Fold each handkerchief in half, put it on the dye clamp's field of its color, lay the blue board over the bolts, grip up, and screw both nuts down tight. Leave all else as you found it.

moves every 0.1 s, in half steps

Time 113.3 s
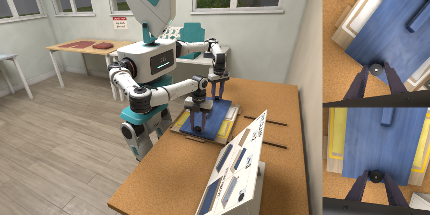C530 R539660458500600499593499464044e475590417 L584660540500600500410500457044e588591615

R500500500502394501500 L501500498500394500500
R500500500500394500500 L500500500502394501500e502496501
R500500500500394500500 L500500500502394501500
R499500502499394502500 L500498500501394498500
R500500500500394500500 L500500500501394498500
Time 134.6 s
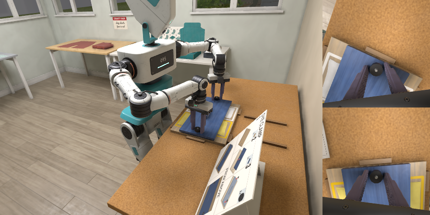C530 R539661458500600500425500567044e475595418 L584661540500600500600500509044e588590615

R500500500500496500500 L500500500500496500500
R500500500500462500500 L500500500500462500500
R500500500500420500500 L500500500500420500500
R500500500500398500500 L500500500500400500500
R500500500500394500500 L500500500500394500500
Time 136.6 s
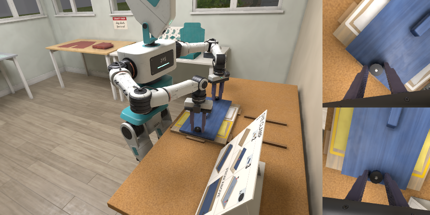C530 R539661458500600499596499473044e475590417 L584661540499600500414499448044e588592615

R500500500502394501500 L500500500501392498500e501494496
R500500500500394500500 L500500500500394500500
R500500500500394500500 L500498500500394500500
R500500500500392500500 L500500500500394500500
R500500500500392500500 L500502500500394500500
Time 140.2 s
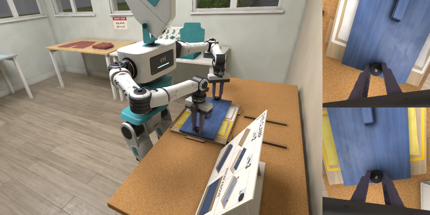C530 R539661458500600500564500423031e475591417 L584661540500600501400500510031e588591614

R502500501500600500500 L500500500499602502500
R502500501500602500500e502498501 L500500500499600502500
R502500501500602500500 L500500500499600502500
R502500501498600499500 L500500500499600502500
R502500501498600499500 L500500500499600502500
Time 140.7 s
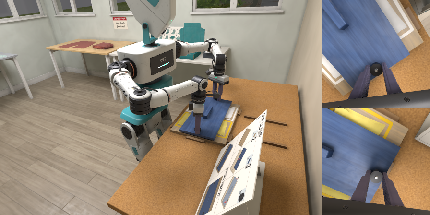C530 R539661458500600500473500404031e475592417 L584661540500600500452500588031e588591615

R502500501500600500500 L500500500500602500500
R500500500498600499500 L500500500500602500500e501496498
R500500500498602499500 L500500500500600500500
R500500500500602500500 L500500500500600500500
R500500500500600500500 L500500500500600500500
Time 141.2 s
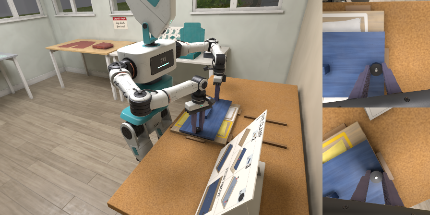C530 R539661458500600500406500466031e475594418 L584661540500600500544500590031e588591615

R500500500500496500500 L500500500500496500500
hold
hold
hold
hold
R500500500500524500500 L500500500500524500500
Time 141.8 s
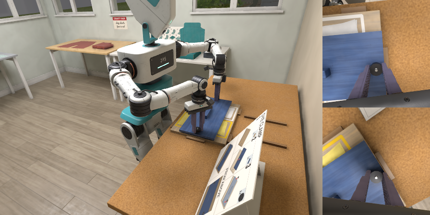C530 R539661458500600500406500465031e475594418 L584661540500600500543500590031e588591615

R500500500500550500500 L500500500500550500500
R500500500500562500500 L500500500500562500500
R500500500500560500500 L499500502500560500500
R500500500500538500500 L499500502500538500500
L500500500
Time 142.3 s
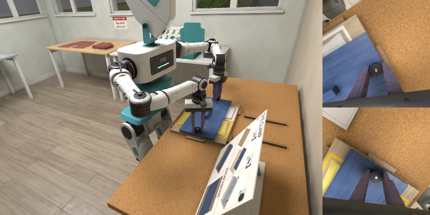C530 R539661458500600500400500508034e475595418 L584661540500600500577500564033e588591615

hold
hold
R498500499500502500517 L500500500500502500517
hold
hold
hold
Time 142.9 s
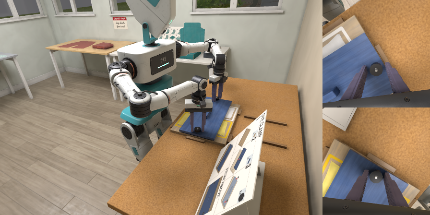C530 R538661458500600500400500510050e475595418 L584661540500600500578500563050e588591615

R500500500
hold
R502492501500500500503 L500492500500500500503
R500480500 L500480500
R500458500500500500514 L500458500500500500514
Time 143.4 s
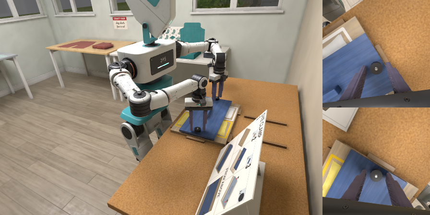C530 R538658458500600500400500510063e475594418 L584658540500600500578500562063e588591615

R500434500 L500434500e503474499
R500420500500500500527 L500422500500500500527
R500422500 L500424500
R502430501499500502531 L500430500502500501531
R502434501 L500432500
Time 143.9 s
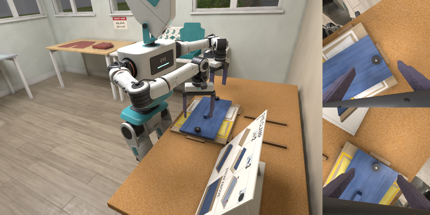C530 R539637458500600500400500510119e476584418 L584638540500600500578500562119e588585614

R500444500500500500513e501462503 L500444500500500500513
R498462499e497468501 L500462500
R500480500e499478502 L500480500
hold
R500498500
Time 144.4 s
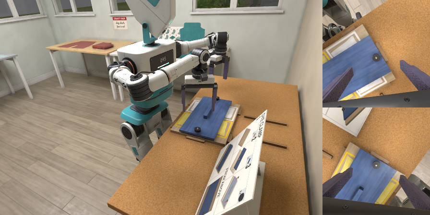C530 R539630458500600500400500510128e476577418 L584630540500600500578500562128e589582613

L500500500
R500500500
hold
hold
hold
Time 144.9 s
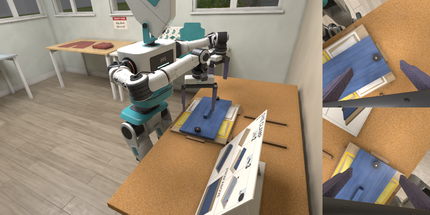C530 R539630458500600500400500510128e476577418 L584630540500600500578500562128e589582612

hold
hold
hold
hold
hold
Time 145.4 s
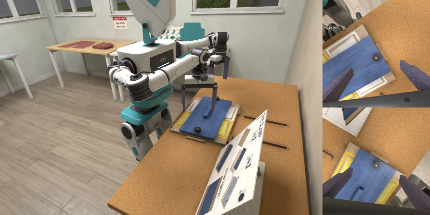C530 R539630458500600500400500510128e476577418 L584630540500600500578500562128e589582612

done
